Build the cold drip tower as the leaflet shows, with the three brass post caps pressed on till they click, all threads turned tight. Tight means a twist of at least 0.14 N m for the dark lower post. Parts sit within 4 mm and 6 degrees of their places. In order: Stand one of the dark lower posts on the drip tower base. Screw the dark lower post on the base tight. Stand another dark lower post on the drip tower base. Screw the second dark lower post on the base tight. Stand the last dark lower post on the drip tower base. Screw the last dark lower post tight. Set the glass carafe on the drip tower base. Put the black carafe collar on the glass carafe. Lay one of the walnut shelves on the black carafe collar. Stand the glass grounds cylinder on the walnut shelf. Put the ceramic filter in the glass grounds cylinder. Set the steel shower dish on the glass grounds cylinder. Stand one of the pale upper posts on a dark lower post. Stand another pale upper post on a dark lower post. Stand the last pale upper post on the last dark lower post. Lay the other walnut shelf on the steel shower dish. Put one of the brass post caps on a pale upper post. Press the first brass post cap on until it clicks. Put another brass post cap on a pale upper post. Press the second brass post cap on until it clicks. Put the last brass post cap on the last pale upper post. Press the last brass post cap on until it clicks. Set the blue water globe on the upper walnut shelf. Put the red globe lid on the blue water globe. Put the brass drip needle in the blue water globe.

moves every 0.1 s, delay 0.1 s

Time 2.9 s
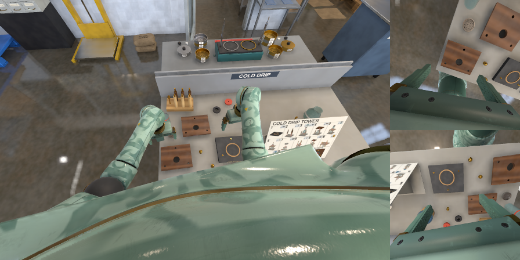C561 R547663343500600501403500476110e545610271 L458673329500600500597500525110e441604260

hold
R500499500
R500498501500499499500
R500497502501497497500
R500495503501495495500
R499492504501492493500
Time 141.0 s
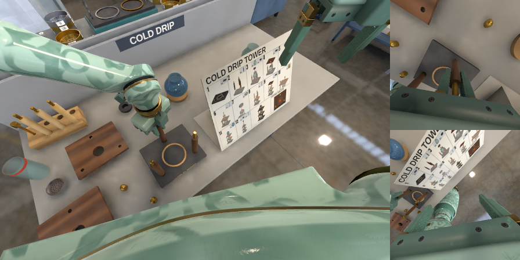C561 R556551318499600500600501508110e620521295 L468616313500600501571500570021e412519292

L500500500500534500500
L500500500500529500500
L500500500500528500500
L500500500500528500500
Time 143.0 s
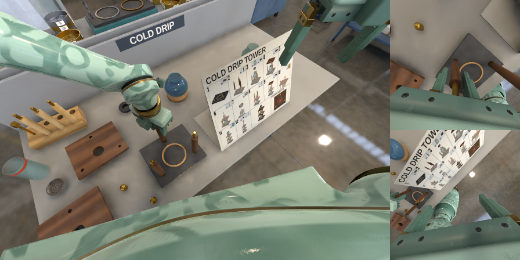C561 R556551318499600500600501508110e620521295 L468616313501600501587500451034e414516292

L500481499
L500468499
L500457500
L500450500e496467485
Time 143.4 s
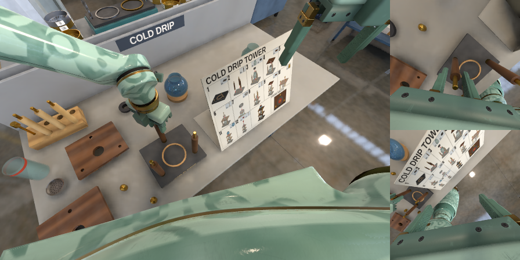C561 R556551318499600500600501508110e620521295 L467606313501600501587500451034e412507288

L500448500
L501453499499501501500
L500462499
L500477500
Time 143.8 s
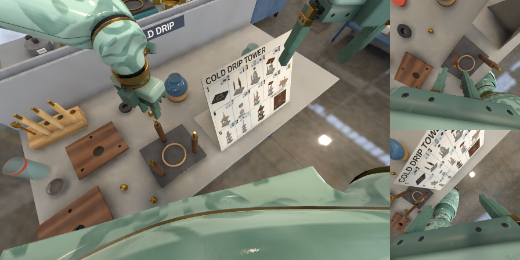C561 R556551318499600500600501508110e620521295 L468585313500600501587500450034e411495282

L500490500
L500497500
L500499500
hold
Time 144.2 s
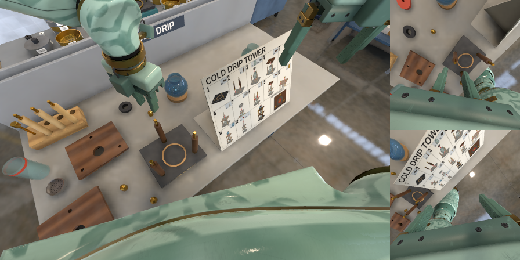C561 R556551318499600500600501508110e620521295 L468580313500600501587500450034e411494281

hold
B500498504
B501492515
B502484531
B504477547
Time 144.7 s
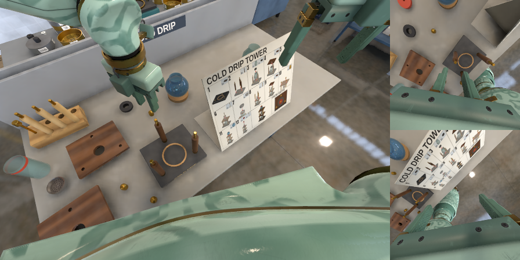C561 R556551318500600500600500508110e620521297 L468581313500600501587500450034e411494280

B505471559
B506467566
B506466568
B506467566
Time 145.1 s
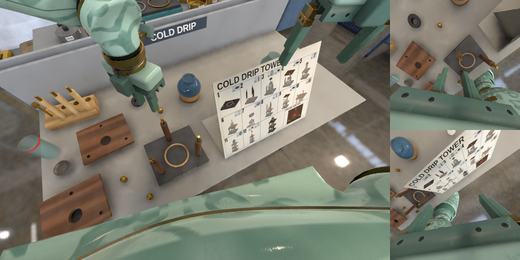C561 R556551318500600500600500508110e620521298 L468581313500600501587500450034e411494279

B505471559
B504476549
B503483535
B502491518
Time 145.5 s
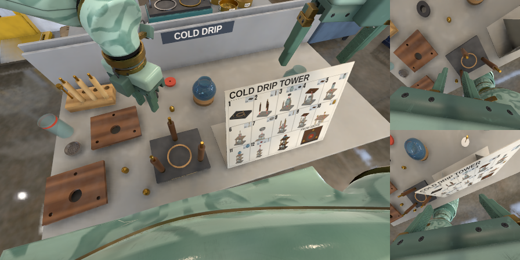C561 R556551318499600500600501508110e620521296 L468581313500600501587500450034e410494280

hold
hold
hold
hold
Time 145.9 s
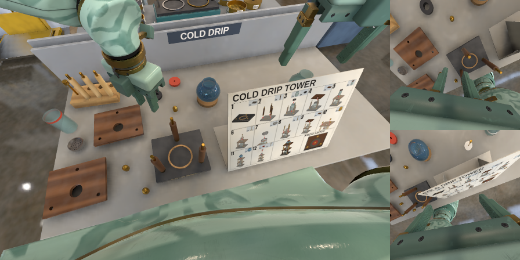C561 R556551318500600500600500508110e620521295 L468581313500600501587500450034e411494281

hold
hold
R501500500500499500470 L499501501500500500540
R507500506499495500500 L498506507501499499540
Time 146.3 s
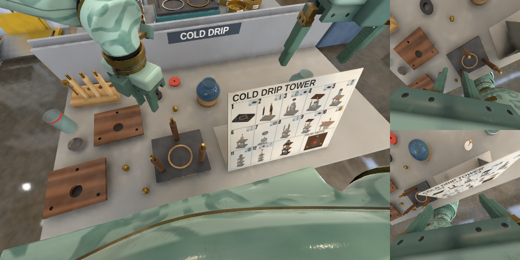C561 R556551318499600500600501508110e620521295 L468581313500600501587500450034e411495281

R514502514499490500500 L496512517503497498540
R524510525498484499500 L492520530505494497510
R533519533497478499500 L489527542507492497500
R538525538497474499500 L487530549509492497500
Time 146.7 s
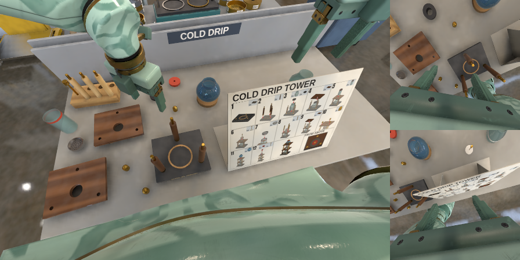C561 R564554327500600497596501526080e623523292 L465587323503600506590500456080e410502285

R540528540498472498500 L487531551509492496500
R540529540498471498500 L486532551510491496500
R540530539498472497500 L485533551510491497500
R540531539498472497500 L486535550510491497500
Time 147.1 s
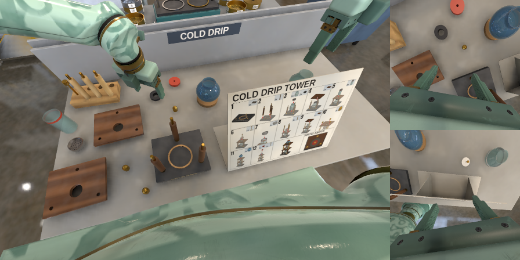C561 R581566344503600493578502563080e623525292 L459601345507598519595500467080e410515290

R539533539498471497500 L487538548510491497500
R538534539499472496500 L488541544511491498500
R537535538500472496500 L489542538510491498500
R537536537500471496500 L491541529509492499500
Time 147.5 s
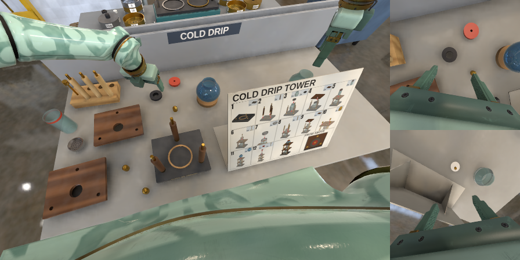C561 R597581361511599493546501589080e618527298 L454618365507594533598500480080e415533295

R535538536500471496500 L494537521507494499500
R533541535500472496500 L497528512505497499500
R530543533501473496500 L499518506
R524541527501478497500 L500509502
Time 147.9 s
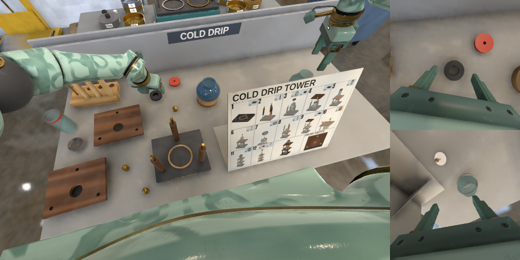C561 R612598376517598498505501600080e610534307 L451633372505591540599500487080e420545295

R518537519501484498500
R510529512502491499500
R504520506
R501510502
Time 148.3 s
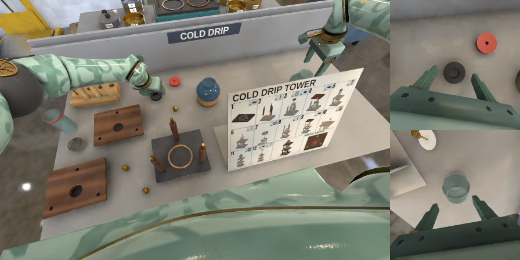C561 R619613383519598502485500599080e604541312 L451634373506591541599500487080e421546295

hold
R499500500
hold
R500501500
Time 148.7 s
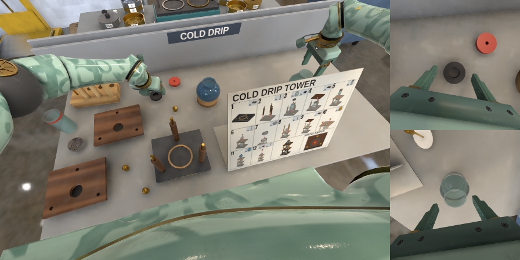C561 R619615384520598503486500599080e604541312 L451634373506591541599500487080e421546295

R501507501
R501514501
R501517501
R500515500500500500470
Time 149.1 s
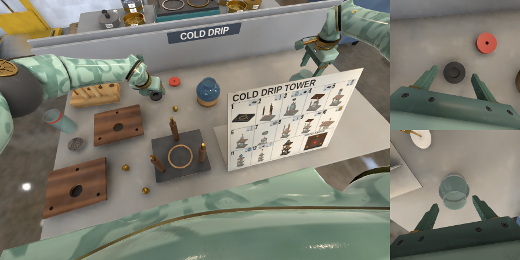C561 R619619384519598503486500599080e601545314 L451634373506591541599500487080e421546295

R500509499
hold
R501503499
R501501500
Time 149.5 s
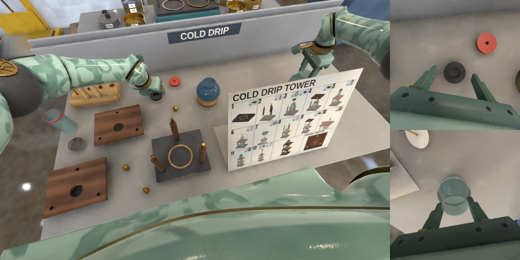C561 R619622385519598504486499599057e601546314 L451634373506591541599500487080e421546295

R500492500499500499492
R500479499
R497460497
R494446494
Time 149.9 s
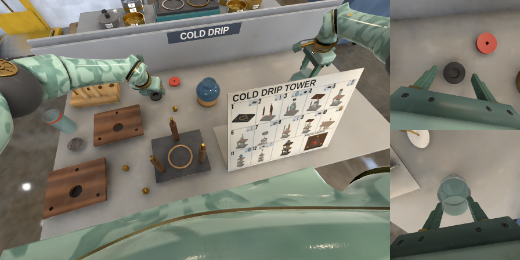C561 R619616384520598502486500599057e604540312 L451634373506591541599500487080e421546295

R487441491500498501500
R481441488500496501500
R475443484500495500500
R471446480500495500500
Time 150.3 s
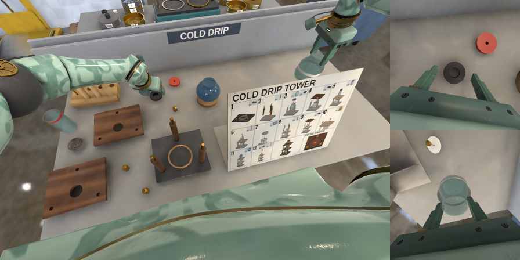C561 R613591380520598504481500598057e612528306 L451634373506591541599500487080e421546295

R466450478500495500500
R463453476500495500500
R460456474499496500500
R457459472499496501500
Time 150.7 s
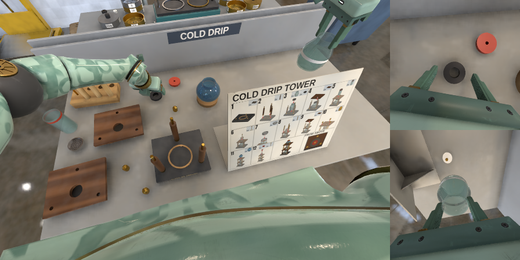C561 R598571370520598506474499597057e615520300 L451634373506591541599500487080e421546295

R454463471499495501500
R453466470500495500500
R452469469500495500500
R451472468500495501500
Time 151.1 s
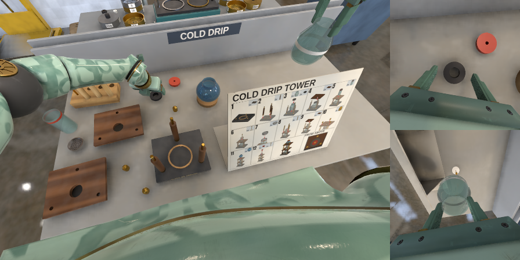C561 R579556358519598507467500594057e614513300 L451634373506591541599500487080e421546295

R449476467499495501500
R448479466499495500500
R447482466500495500500
R447485466500495500500
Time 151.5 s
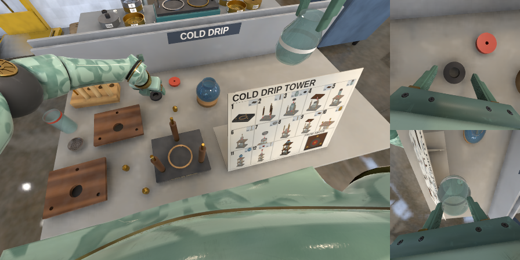C561 R558546344519598508460500592057e607507304 L451634373505591541599500487080e421546295

R446489465499495501500
R446493465499495501500
R446497464500495500500
R445501464500495500500
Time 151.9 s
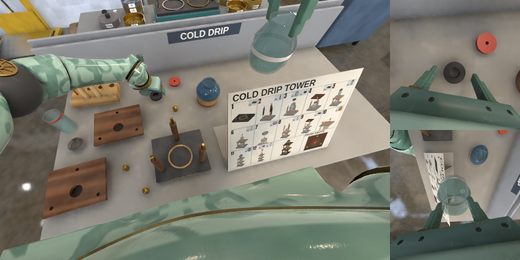C561 R535542330518598509454500589057e592502312 L451634373505591541599500487080e421546295

R445506464500495501500
R447511465499495501500
R449516466499495500500
R449522467500495500500
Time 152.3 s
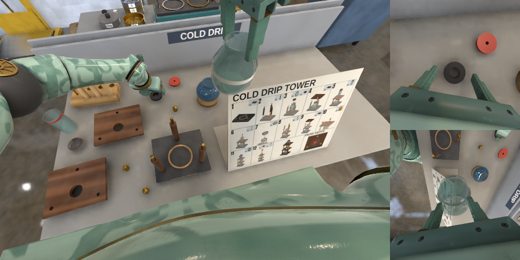C561 R513546315518598511448500585057e571503320 L451634373505591541599500487080e421546295

R452529468500495501500
R457536470499494501500
R463544475499494501500
R469550479500495501500
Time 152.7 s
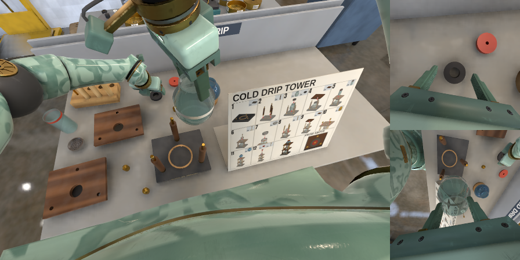C561 R494559302517598512441500581057e548512325 L451634373506591541599500487080e421546295

R477556484500497501500
R486560489e479544503
R494561494500499500500e489545503
R498561498
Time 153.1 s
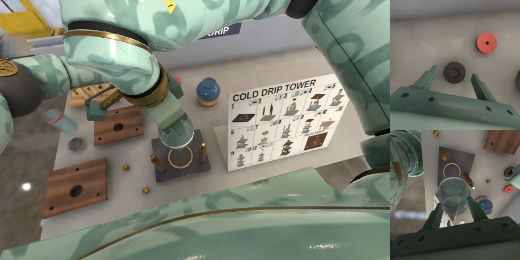C561 R485584297516598512438500579057e539529326 L451634373506591541599500487080e421546295

R499555499
R500546498
R500533498
R501521499
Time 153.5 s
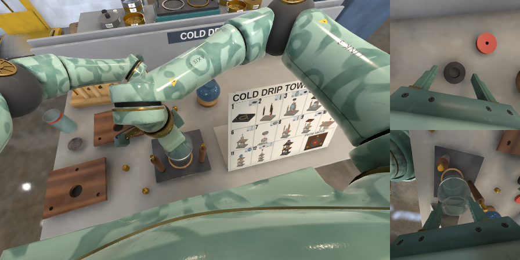C561 R485606297516598512438500579057e538542325 L451634373506591541599500487080e421546295

R501510499
hold
hold
hold
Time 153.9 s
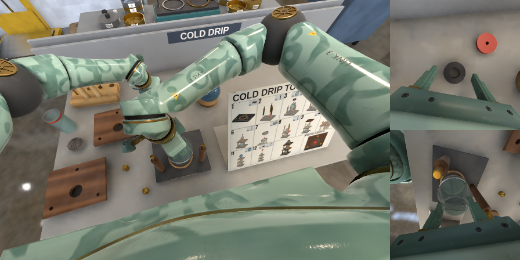C561 R485610297516598512438500579057e538543325 L451634373506591541599500487080e421546295

hold
R500499500
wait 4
R501502499500500501500
R501504499
R500504499499500501500
R499503498
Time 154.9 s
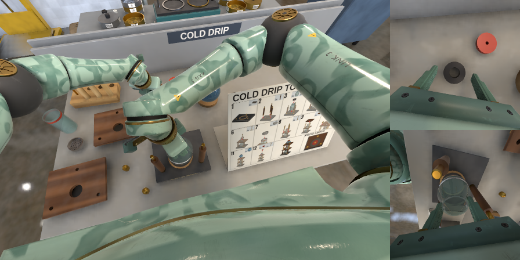C561 R485612296515598512438500579057e539545325 L451634373506591541599500487080e421546295

R500503498499500501500
R500504499
R500504499
R500503499
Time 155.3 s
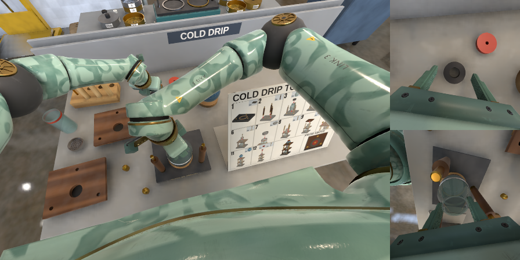C561 R485614296514598511438500579057e539546325 L451634373506591541599500487080e421546295

R500503499
R501503499e502506499
R500504500
R500499499
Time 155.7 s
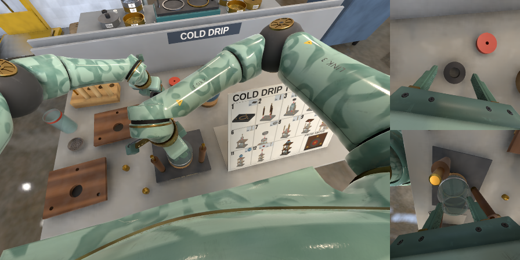C561 R485615296514598511438500579057e539548325 L451634373506591541599500487080e421546295

hold
hold
R500499500
hold
hold
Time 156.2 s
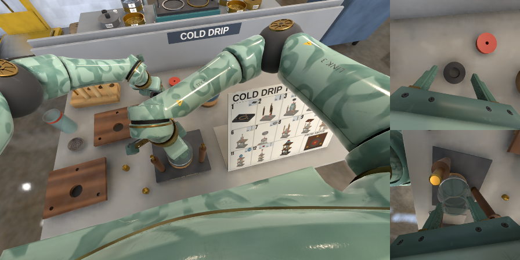C561 R485615296514598511438500579057e539548325 L451634373506591541599500487080e421546295

R500499500500500500517 L500505500
L501511500
L501513500
R501500499 L501510500500500500470
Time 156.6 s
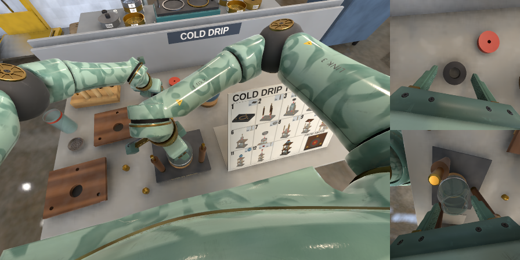C561 R485615296514598511438500579074e539548325 L451638373506591541599500487080e422550295

L501505499
hold
hold
R500498500
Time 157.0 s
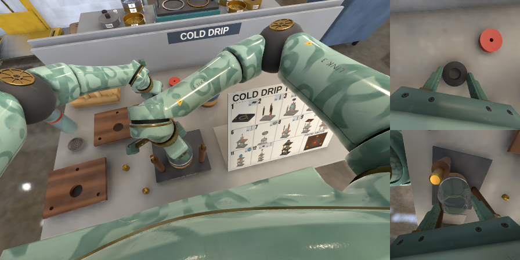C561 R485615296514598511438500579074e539548325 L452639373506591541599500487056e423551295

R500489500 L500501500500500500492
R500477500
R501462501
R505450503500500500462
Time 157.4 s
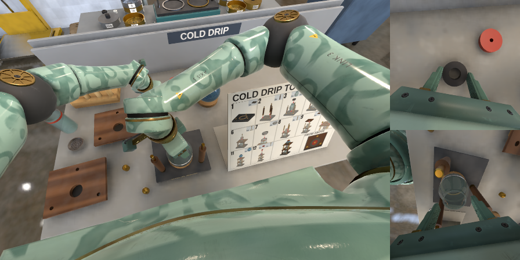C561 R485606296514598511438500579074e540542326 L452639373506591541599500487056e423551295

R514446510500498501500
R524448517499495501500
R534455524498494501500 L500500499
R540461528498494501500 L500497499
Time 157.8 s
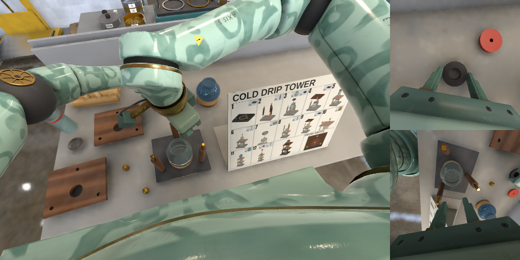C561 R495584303511599511434499575036e554526328 L452639373506591541599500487056e423551295

R544467531498494501500e562481494 L500488499
R546471532499494501500 L501477498500498500500
R549475533499494501500 L504466489500485500500e492467503
R550479534498494501500 L506458480500471500500e495459503
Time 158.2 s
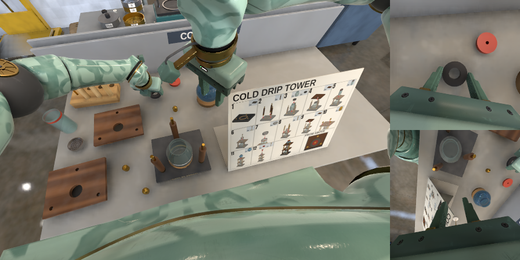C561 R514571317507599509427499568036e581518323 L452631371502591541600499496056e420542295

R551483535498494501500 L509456472500459501500e505458503
R552487536499493501500 L510458466499452500500e516461504
R553492537499493500500 L512461463500450500500
R553497536498494500500 L513462460500449500500
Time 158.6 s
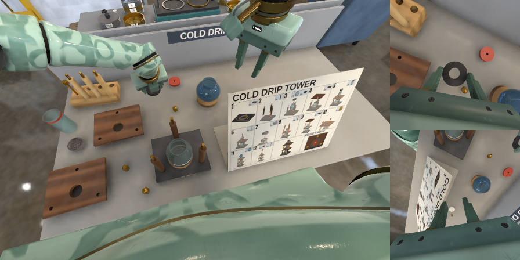C561 R535566333504600508421498561036e603517311 L456613358477591534581499558056e424525296

R552502536498494501500 L514465458499449501500
R552508537499494501500 L516466456499448500500
R552515535499493500500 L518468454499448500500
R550521534499493500500 L520470452499449500500
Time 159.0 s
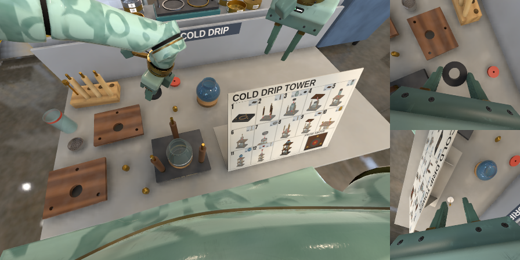C561 R557569348501600505415498553036e614521302 L463598339460591509519499598056e433515296

R547529532499494500500 L522473450499449500500
R544537530499494500500 L523477449499449500500
R540544526498493500500 L525482448499448500500
R534550522498493500500 L526489447499448500500
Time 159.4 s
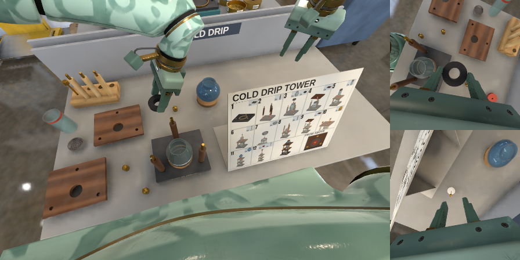C561 R575583361499600502411498545036e617527301 L473589318465592480446498584056e434512295

R527555518499494500500 L526502449499449499500
R521557514499494500500 L525515453498450499500
R515553509500495500500 L519528465498457499500
R510547505 L513534477499467499500
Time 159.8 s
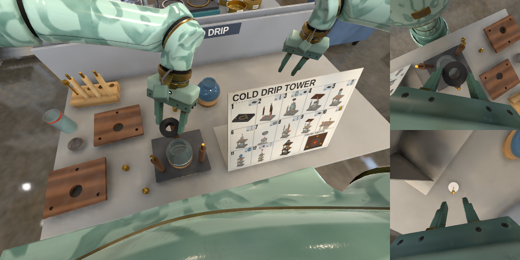C561 R584606367498600500407498537036e614535303 L482594299488592462404500529056e424523296

R505535502500499499500 L508530488500481499500
R502523500 L504522495500493500500
R501512499 L501512498
R501504499501500500500
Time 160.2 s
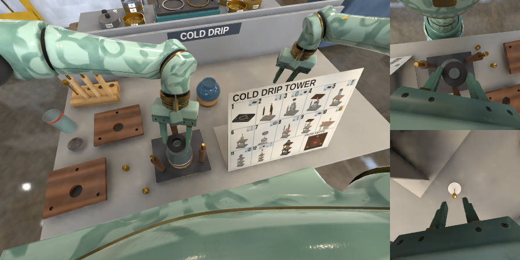C561 R585617368498600500407499537036e612539305 L485604296495591460401500512056e422532296

hold
hold
hold
L500502500
L500504500500500499500
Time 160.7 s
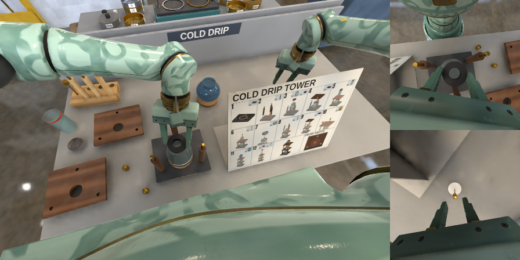C561 R585617368498600500407498537036e613539305 L484604296495591460401500513056e422532296

L500505499
L500505500
L500505500
L500505499
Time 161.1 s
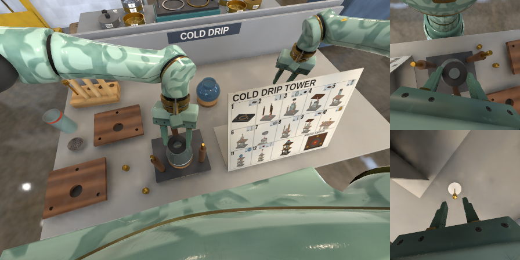C561 R585617368498600500407498537036e613539305 L485607297496591460401501513056e422534296

L500505499
L500504499
L500504500
L500504500
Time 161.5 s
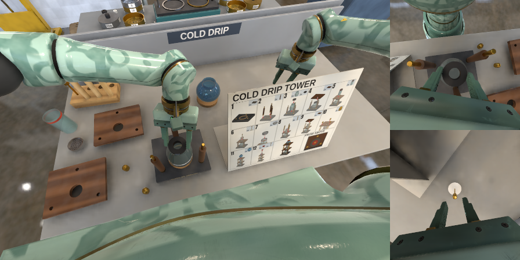C561 R585617368498600500407498537036e613539305 L484609296496591460401501513056e422535297

L500503499
hold
L500499499
hold
